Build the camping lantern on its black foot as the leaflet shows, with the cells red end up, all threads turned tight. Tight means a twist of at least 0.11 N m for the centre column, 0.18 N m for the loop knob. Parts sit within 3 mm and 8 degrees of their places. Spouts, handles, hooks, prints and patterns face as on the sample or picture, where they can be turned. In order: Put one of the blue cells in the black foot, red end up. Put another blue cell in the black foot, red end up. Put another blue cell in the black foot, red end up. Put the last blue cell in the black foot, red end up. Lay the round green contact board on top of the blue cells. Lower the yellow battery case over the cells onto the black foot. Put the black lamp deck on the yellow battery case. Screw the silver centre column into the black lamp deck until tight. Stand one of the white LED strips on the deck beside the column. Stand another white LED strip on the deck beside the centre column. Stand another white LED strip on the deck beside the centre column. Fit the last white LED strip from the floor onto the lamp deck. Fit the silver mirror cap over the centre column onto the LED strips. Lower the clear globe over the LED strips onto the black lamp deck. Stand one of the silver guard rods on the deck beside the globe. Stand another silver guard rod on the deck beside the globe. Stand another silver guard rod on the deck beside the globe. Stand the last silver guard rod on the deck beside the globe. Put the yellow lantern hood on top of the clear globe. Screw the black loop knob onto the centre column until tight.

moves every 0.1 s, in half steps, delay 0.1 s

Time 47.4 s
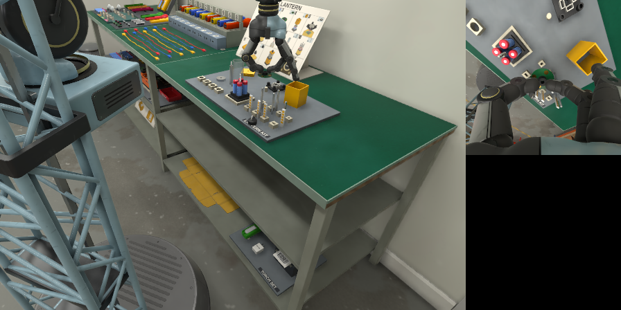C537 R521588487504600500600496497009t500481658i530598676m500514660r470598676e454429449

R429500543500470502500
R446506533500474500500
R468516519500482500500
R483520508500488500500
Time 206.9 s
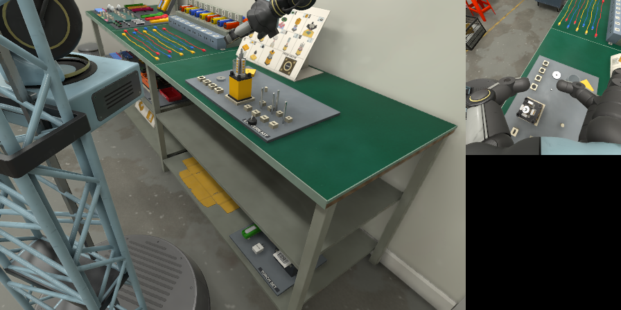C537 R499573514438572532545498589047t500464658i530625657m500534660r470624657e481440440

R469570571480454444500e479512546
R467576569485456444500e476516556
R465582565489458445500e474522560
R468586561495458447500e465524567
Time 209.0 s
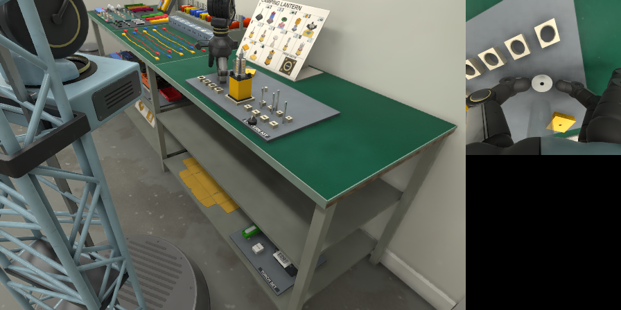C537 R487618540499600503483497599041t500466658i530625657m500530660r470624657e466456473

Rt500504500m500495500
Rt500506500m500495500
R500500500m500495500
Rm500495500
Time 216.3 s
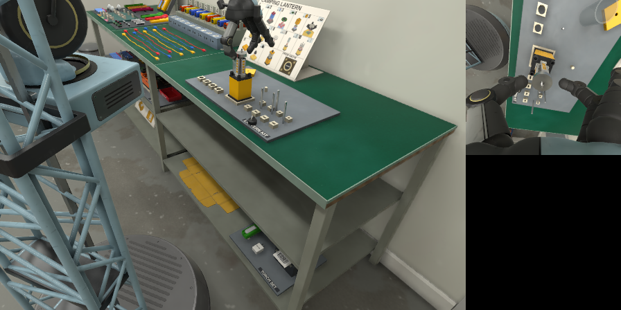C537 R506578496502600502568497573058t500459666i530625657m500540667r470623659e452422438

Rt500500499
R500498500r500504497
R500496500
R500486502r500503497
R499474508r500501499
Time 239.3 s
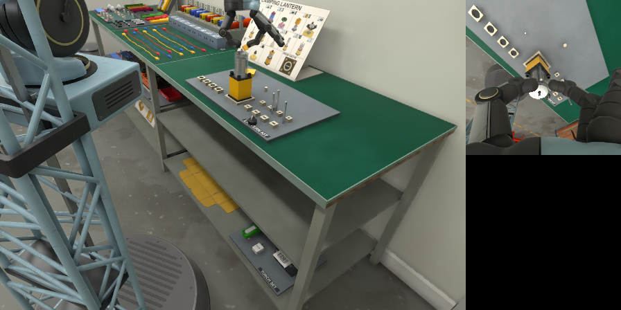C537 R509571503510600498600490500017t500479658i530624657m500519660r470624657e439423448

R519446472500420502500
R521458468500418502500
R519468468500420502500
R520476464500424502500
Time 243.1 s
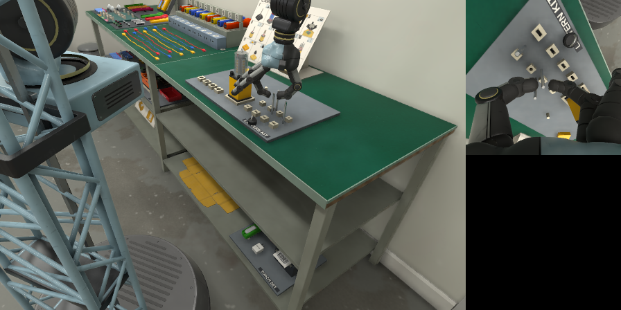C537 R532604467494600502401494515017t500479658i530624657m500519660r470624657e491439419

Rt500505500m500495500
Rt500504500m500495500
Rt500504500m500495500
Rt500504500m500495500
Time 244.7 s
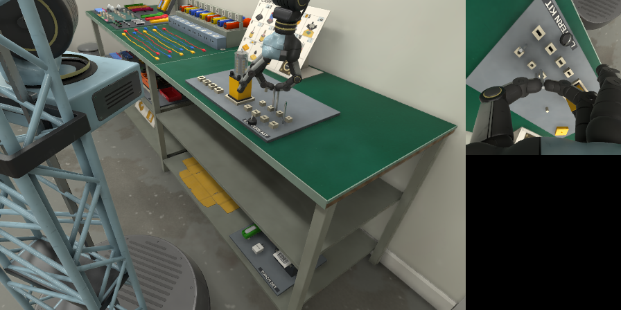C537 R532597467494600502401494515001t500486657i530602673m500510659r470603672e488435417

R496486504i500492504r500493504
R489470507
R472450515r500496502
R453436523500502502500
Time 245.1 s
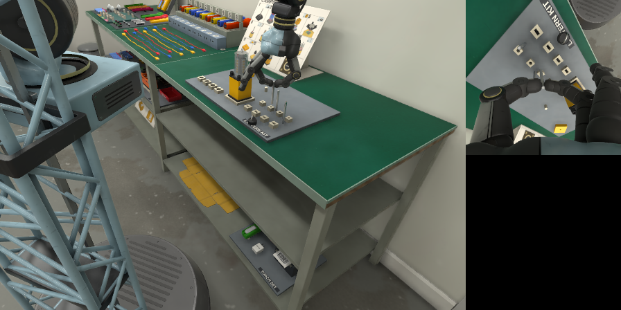C537 R530591469494600502401494515001t500486657i530595676m500510659r470597676e484432416

R430426535502504502500
R416426540502504502500
R413436550502504502500
R420456552
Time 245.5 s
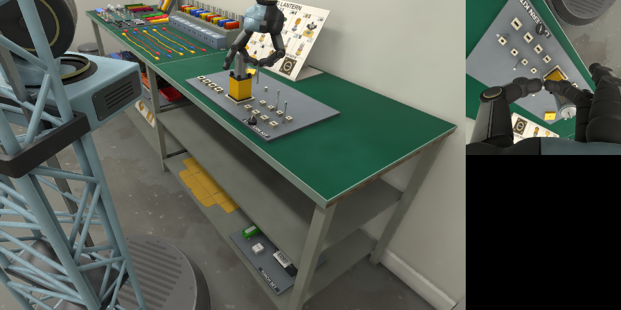C537 R514577477494600503402493517001t500486657i530594676m500510659r470595676e469422415

R440484552502502502500
R459504546502502502500
R478514536
R491516525
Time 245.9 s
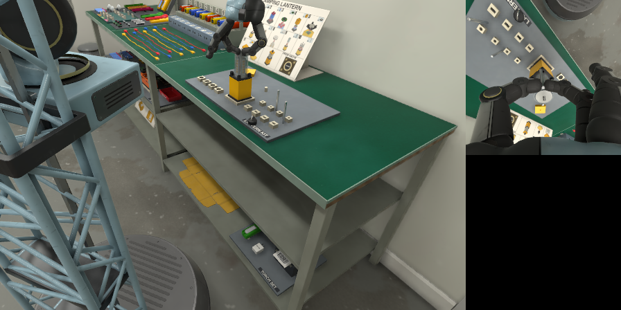C537 R504576486493600504402492519001t500486657i530594676m500510659r470595676e466421419

R499512512
hold
hold
hold
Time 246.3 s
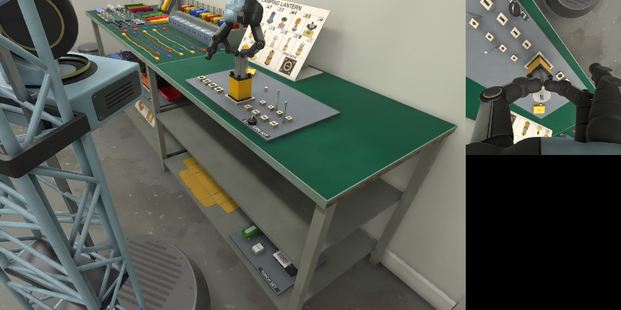C537 R504577488492600504402492519001t500486657i530594676m500510659r470595676e467422420

R500502500
R500504500
R500506500
R500508500
R500508500
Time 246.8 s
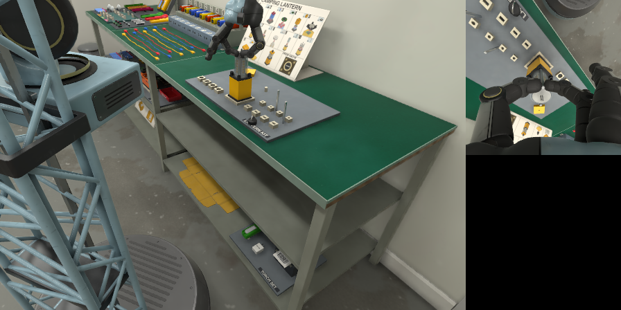C537 R504578488492600504402492519001t500486657i530594676m500510659r470595676e468423421

R500508500
hold
hold
R498500500
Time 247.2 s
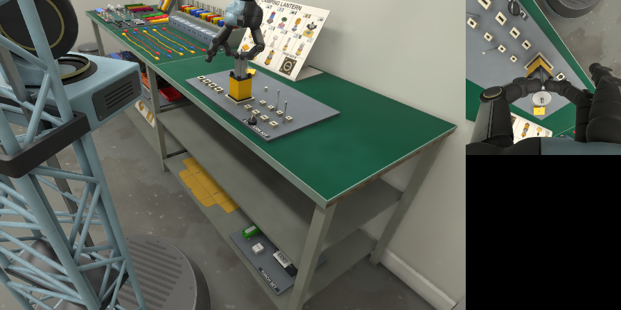C537 R504579488492600504402492519001t500486657i530594676m500510659r470595676e468423421

hold
R500500500
hold
R500502500
R500508500
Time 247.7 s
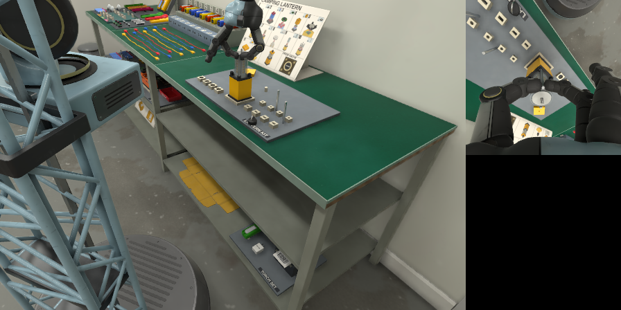C537 R504580488492600504402492519001t500486657i530594676m500510659r470595676e468423421

R500512500
R500512500
R498508500
hold
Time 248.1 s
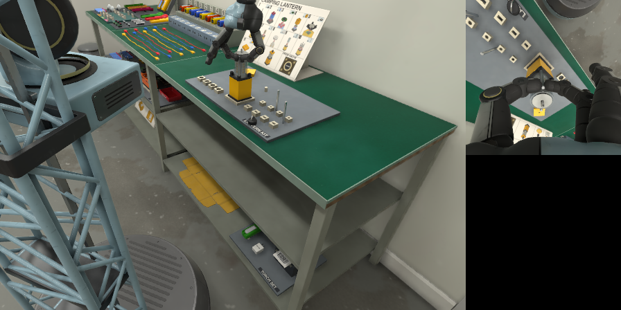C537 R504582488492600504402492519001t500486657i530594676m500510659r470595676e469424422

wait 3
Rt500502499m500495498
Rt500500499m500499500
Rt500499500m500501500
Rt500499500
Rt500499500m500501500
Rt500498500m500501500
Rt500494500i500502499m500505499r500502499
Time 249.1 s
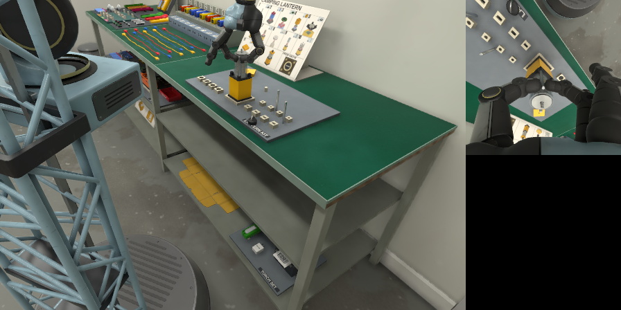C537 R504582488492600504402492519005t500484657i530594676m500513660r470595676e469424422

Rt500493501i500515492m500508500r500516492
Rt500495501i500517491m500506501r500520488
Rt500499501i500520488m500503501r500521486
Ri500516489r500515489
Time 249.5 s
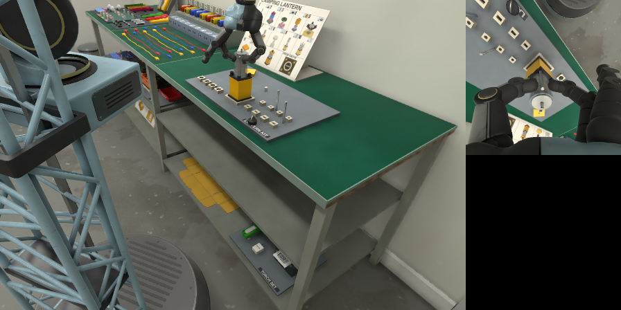C537 R504582488492600504402492519017t500478658i530611668m500519660r470613667e469424422

Ri500513490r500511491
R502498500i500508493
Rr500503497
R500492500i500502498
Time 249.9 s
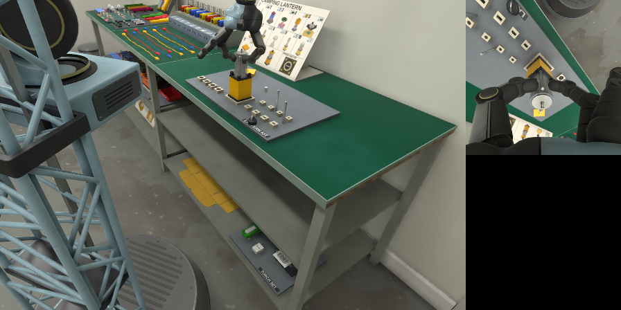C537 R504582488492600504402492519017t500479658i530623658m500519660r470623658e469424422

R498480498500502500500
R500460498500508500500i500501499r500501499
R504440496500516500500
R515436493498526500500
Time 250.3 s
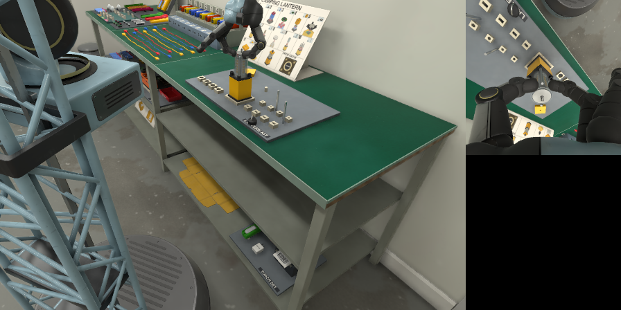C537 R504572488493600505404492526017t500479658i530624657m500519660r470624657e465421419

R525446488498540500500
R544466482498556500500
R563486474500572500500
R576508465500582500500
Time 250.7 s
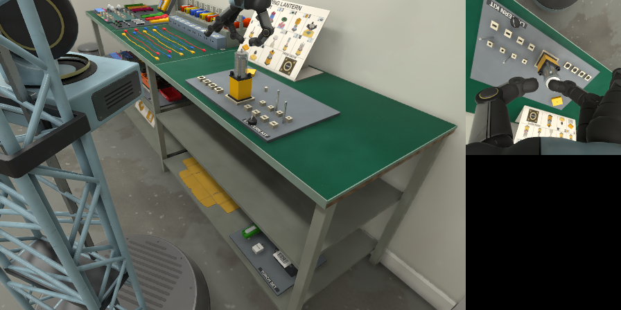C537 R513566484495600506419492559016t500479658i530624657m500519660r470624657e461418417

R584528462498586500500
R586546464498586500500
R580562466498584500500
R565576470498576500500
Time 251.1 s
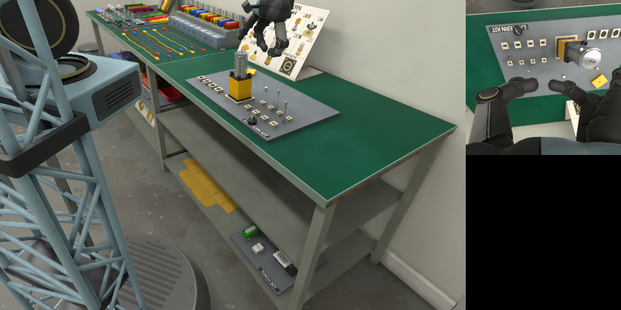C537 R530575477498600507468492595016t500479658i530624657m500519660r470624657e468423421

R544584478498562500500
R527582489500542498500
R513572495500524498500
R502556498500512498500
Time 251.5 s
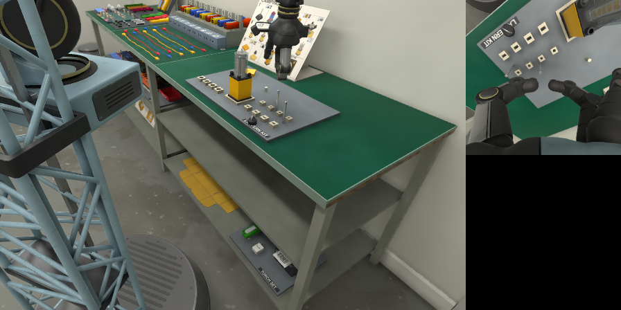C537 R537591474500600507502493600016t500479658i530624657m500519660r470624657e477431429

R498542500
R498530500
R500524500
R500520500
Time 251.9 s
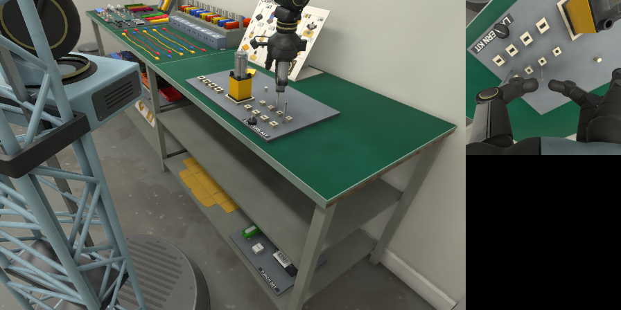C537 R537598474500600507504493600016t500479658i530624657m500519660r470624657e481435431

R500520500
R500520500
R500520500
R500514500
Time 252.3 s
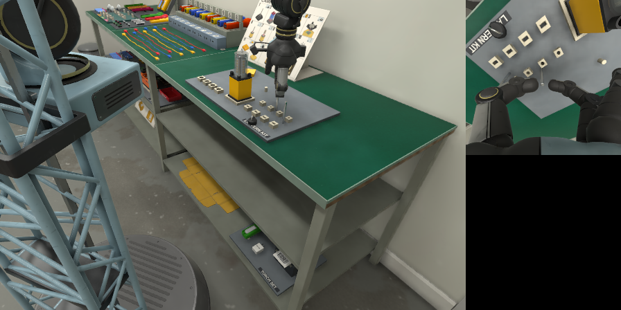C537 R537603474500600507504493600016t500479658i530624657m500519660r470624657e483438433

hold
R500502500
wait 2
Rt500503500m500497500
Rt500505500m500495500
hold
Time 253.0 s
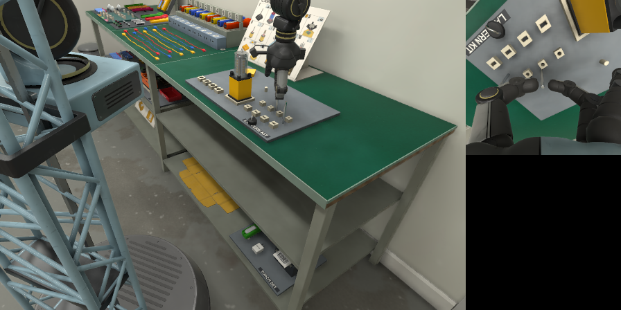C537 R537604474500600507504493600013t500481658i530624657m500517660r470624657e484438433

Rt500504500m500495500
Rt500504500m500495500
Rm500495500
Rt500499500m500499500
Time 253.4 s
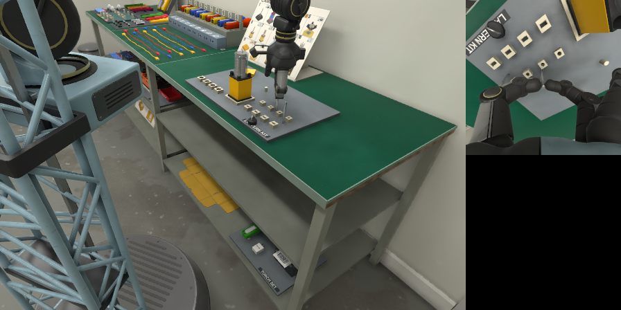C537 R537603474500600507504493600004t500485658i530624657m500512660r470624657e484438433

R500498500t500501498i500498502m500497497r500498502
R500486500t500503497i500494505m500493495r500495505
R500474500t500506496i500493506m500490494r500493506
R498468500i500492506m500492496r500492506
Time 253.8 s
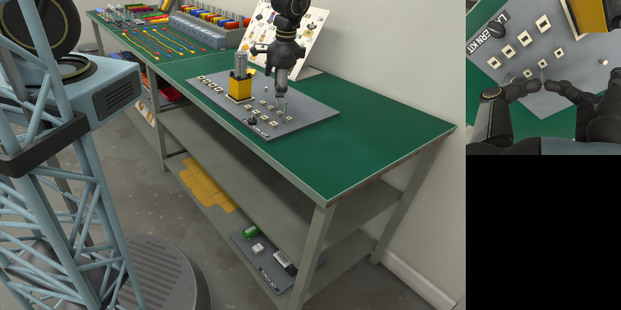C537 R537601474501600507504493600002t500485657i530620661m500510659r470621660e482437432

R498470500i500492506m500492496r500492506e478484500
R500482500i500492506r500492506e486490503
Ri500492505r500492505
Ri500492505r500492505
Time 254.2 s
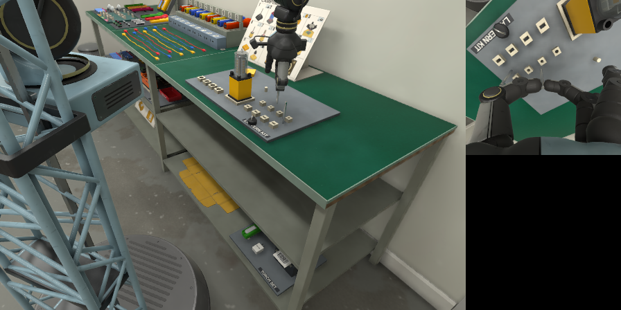C537 R537597474501600507504493600002t500485657i530611668m500510659r470611668e479434432

Ri500492505r500492505
R500496500i500492505r500492505
R500484500i500492505r500492505
R500468500i500492504r500493503
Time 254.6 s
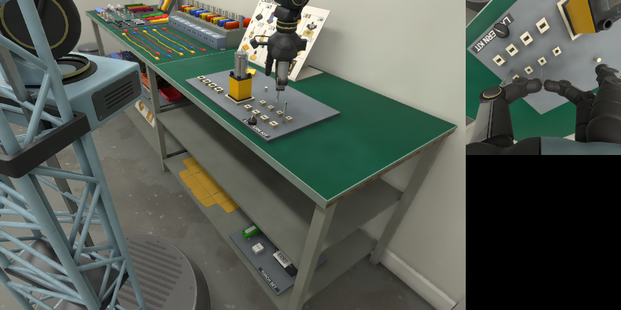C537 R537596474500600507504493600002t500485657i530601673m500510659r470601673e479434431

R496446502500502500500
R489426505
R475408514500504500500t500506498i500498501r500497501
R457400524500506500500
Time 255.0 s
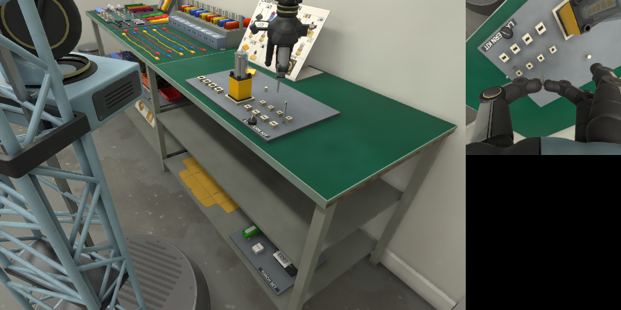C537 R535582475501600507505493600002t500485657i530596676m500510659r470596675e470426428

R438402536498506500500
R425412545498506500500
R414424552500506500500
R408434553500508500500
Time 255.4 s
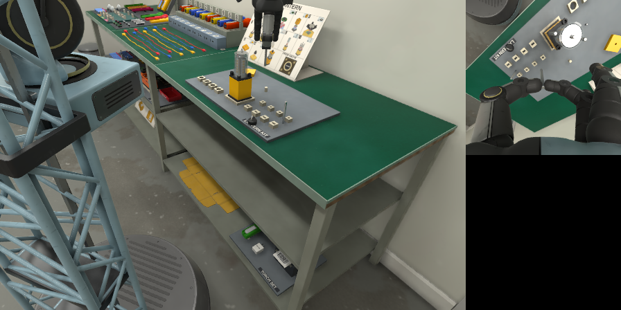C537 R520563484502600507510493599001t500486657i530595676m500511659r470595676e452417424

R406448555500508500500
R410462555498508500500
R423486547500508500500
R442506538500506500500
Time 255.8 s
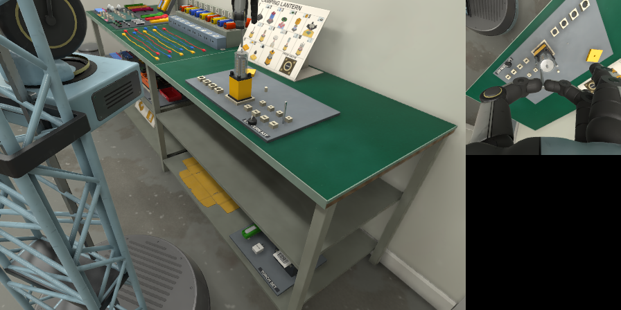C537 R502555494504600507516493598001t500486657i530595676m500511659r470595676e440412423

R463532526500504500500
R480552518500504502500
R493570509
R504574502500502500500
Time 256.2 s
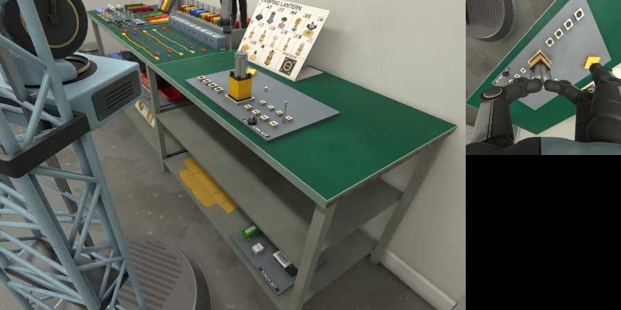C537 R496565498503600506519493598001t500486657i530595676m500511659r470595676e442415429

R506564499
R506548499
R504532498
R504522498
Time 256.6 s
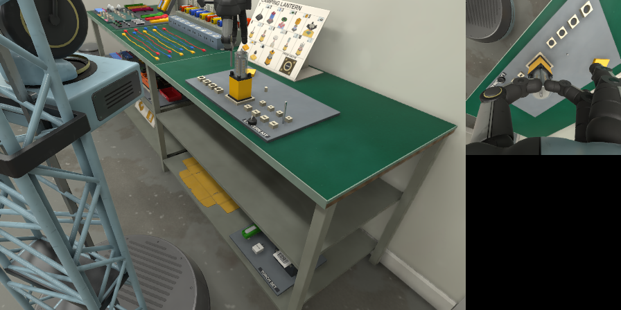C537 R497576498503600506519493598001t500486657i530595676m500511659r470595676e447419435

R500512500
hold
R500500500
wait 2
R500502500
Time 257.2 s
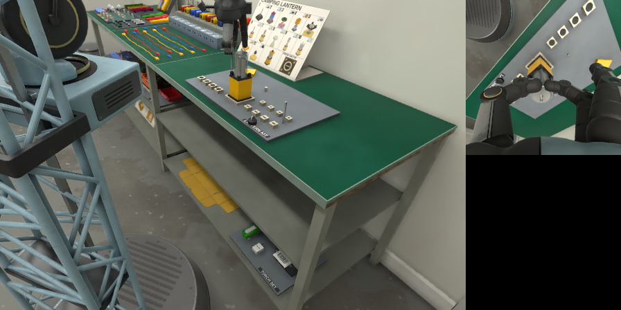C537 R498577498504600506519493598001t500486657i530595676m500511659r470595676e448420436

R500504498
R500506498
R500508500
R500508500
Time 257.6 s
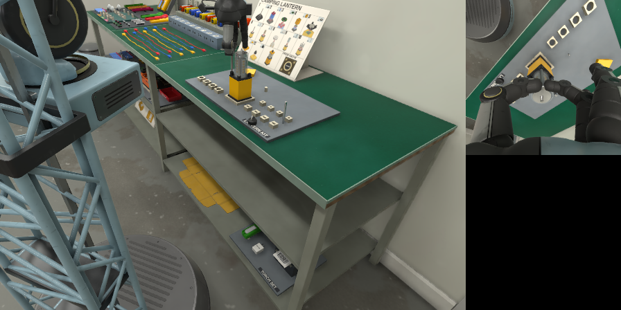C537 R498578498504600506519493598001t500486657i530595676m500511659r470595676e448420436

R500508500
hold
hold
hold
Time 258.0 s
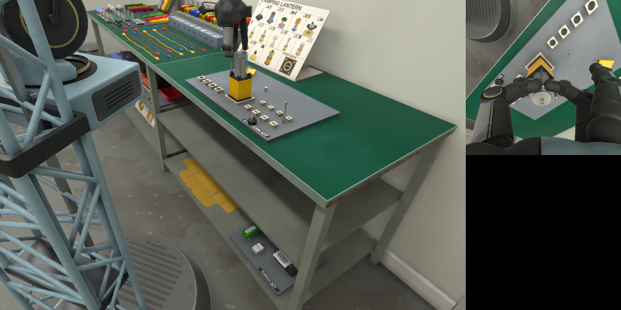C537 R498579498504600506519493598001t500486657i530595676m500511659r470595676e449421437

R500504500
R500510500
R500514500
R500512500
hold
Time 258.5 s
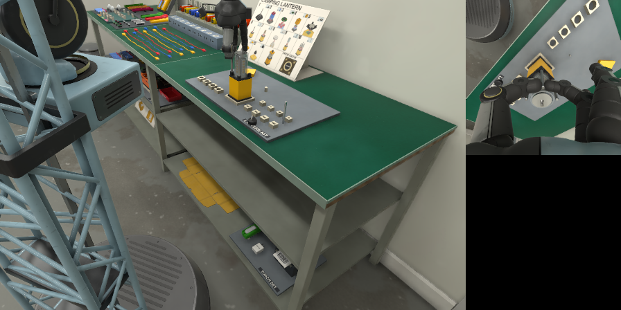C537 R498581498504600506519493598001t500486657i530595676m500511659r470595676e450422438

hold
hold
hold
hold
hold
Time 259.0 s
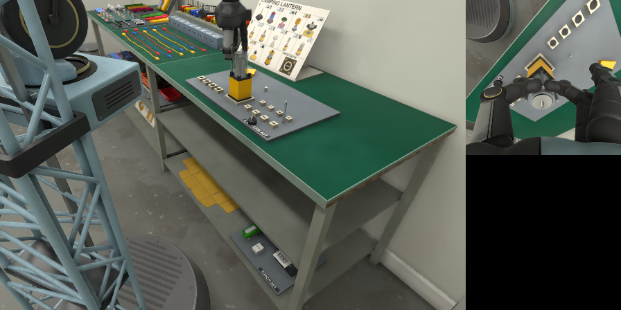C537 R498582498504600506519493598001t500486657i530595676m500511659r470595676e450422438

hold
Rt500503498m500495498
Rt500501500m500499500
Rt500499500m500501500
hold
Rt500499500
Rt500498500m500501500
Rt500495500m500504500
Rt500493500i500513493m500507500r500513493
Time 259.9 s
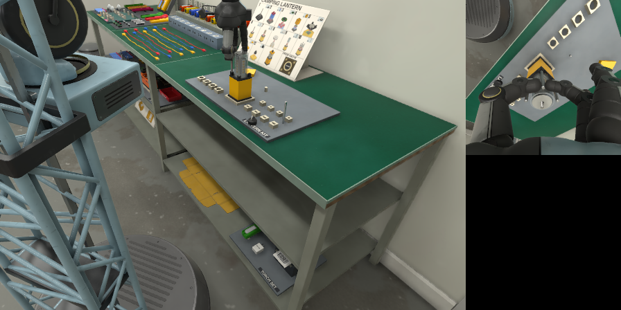C537 R498582498504600506519493598006t500484657i530595676m500513659r470595676e450422438

Rt500495500i500519490r500520489
Ri500523486
Ri500515489m500501501r500515490
Ri500509492r500512491
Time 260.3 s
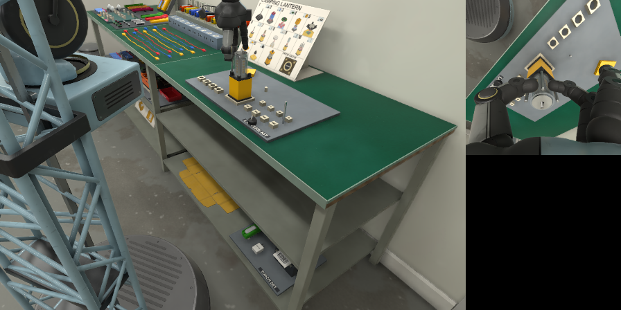C537 R498582498504600506519493598017t500479657i530615665m500519659r470613666e450422438

Rt500500501i500507494r500510492
Ri500506495
hold
hold
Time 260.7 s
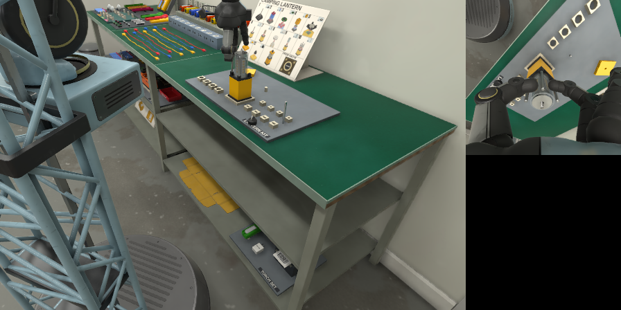C537 R498582498504600506519493598017t500478658i530624658m500519660r470623658e450422438

R500492500r500501499
R500480500500502500500
R500462498500510500500
R505448494500526500500
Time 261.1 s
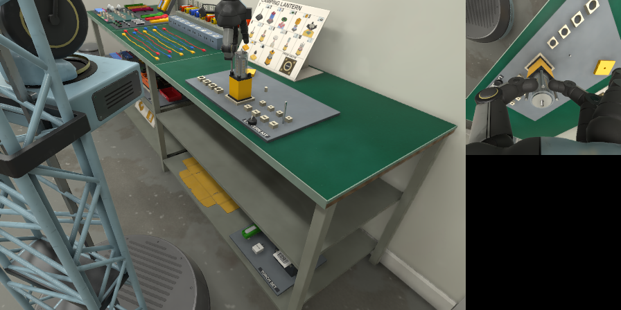C537 R498579498504600506520493598017t500478658i530624657m500519660r470624657e448420436

R512442485500546500500
R523454474500566500500
R534470463500582500500
R543488456500590502500
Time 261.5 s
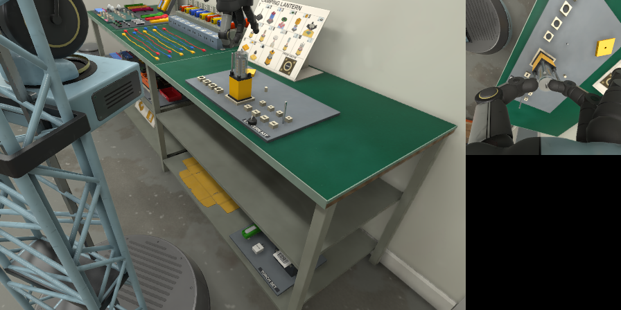C537 R501569494506600505554493584017t500478658i530624657m500519660r470625657e441416433

R547502448500594500500
R552514443500594500500
R552520441500594500500
R557526437500594500500
